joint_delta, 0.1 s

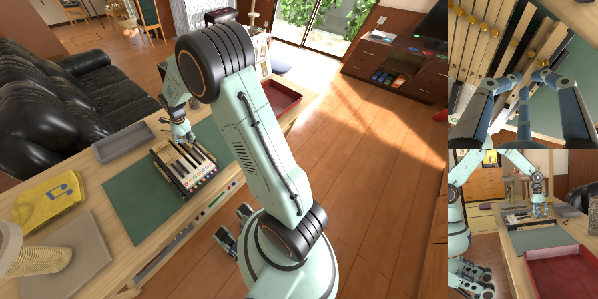R joints 3 28 98 1 41 86, 508 -30 78, 6 0 -100, 1 -100 0, 20, tips 0 -11 147, 18 12 147, -17 12 147. Torso joints 195. Base. Camera 28 159 673, 41 -40 -82, -70 -71 0

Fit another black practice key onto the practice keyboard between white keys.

R500500500500499500485t500504496i499496498m500496498 B500500500
